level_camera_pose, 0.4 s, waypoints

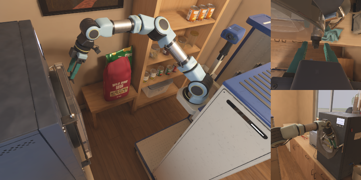R -246 585 571, -42 88 -23, -48 0 88, 40. Camera 1823, 9 76 64, 99 -12 0
R439646393458588477452500588040

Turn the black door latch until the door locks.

R439646393458588477452500588000
